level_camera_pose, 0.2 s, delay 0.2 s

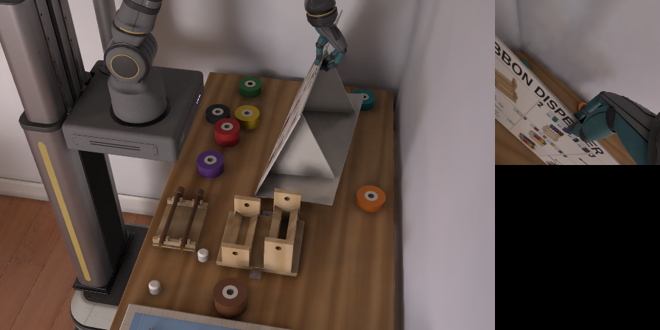R 169 743 1087, -35 93 13, 88 37 -31, 0, tips 13 34 104, 18 43 106, 4 44 105. Base. Camera 1024, 0 70 71, 100 0 0
R542686522465593513588537469000t500500500i500500500m500500500 B500500500

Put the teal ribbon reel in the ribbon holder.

R544693522462591515585541467000t506538474i497471482m500486492
